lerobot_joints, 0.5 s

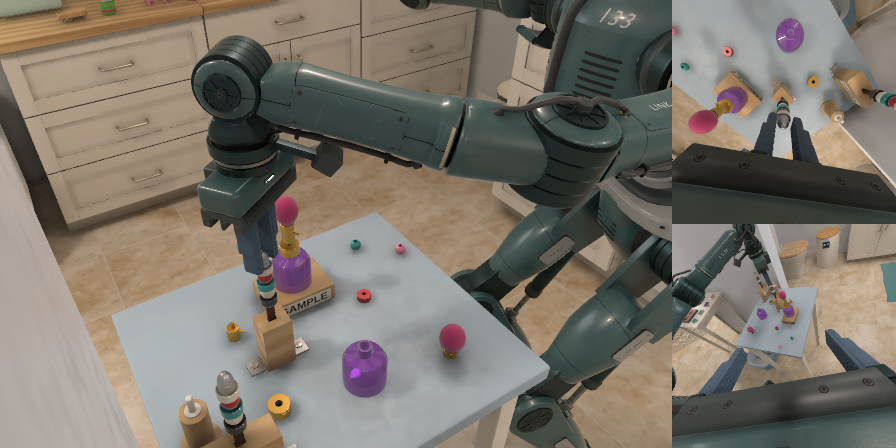R joints 73 56 -20 138 -83 85 38, 347 -134 357, 54 64 -55, 71 -69 -12, 110. L joints 96 24 -80 44 -96 103 166, 621 252 181, -1 1 -100, 57 82 1, 21. Torso joints 320. Base. Camera 606 738 590, -12 -78 -61, -99 17 -3
{"right_j1.pos": 72.5, "right_j2.pos": 55.6, "right_j3.pos": -19.8, "right_j4.pos": 137.5, "right_j5.pos": -83.1, "right_j6.pos": 85.0, "right_j7.pos": 37.8, "right_grip.pos": 100, "left_j1.pos": 95.6, "left_j2.pos": 23.5, "left_j3.pos": -80.0, "left_j4.pos": 44.3, "left_j5.pos": -95.7, "left_j6.pos": 102.7, "left_j7.pos": 165.9, "left_grip.pos": 19, "t1.pos": 320.4, "forward.pos": 0.0, "left.pos": 0.0, "turn_left.pos": 0.0}

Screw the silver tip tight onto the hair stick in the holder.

{"right_j1.pos": 72.5, "right_j2.pos": 55.6, "right_j3.pos": -19.8, "right_j4.pos": 137.5, "right_j5.pos": -83.1, "right_j6.pos": 85.0, "right_j7.pos": 37.8, "right_grip.pos": 100, "left_j1.pos": 95.8, "left_j2.pos": 23.5, "left_j3.pos": -80.8, "left_j4.pos": 44.0, "left_j5.pos": -94.9, "left_j6.pos": 102.5, "left_j7.pos": 119.4, "left_grip.pos": 8, "t1.pos": 320.5, "forward.pos": 0.0, "left.pos": -0.2, "turn_left.pos": 0.0}
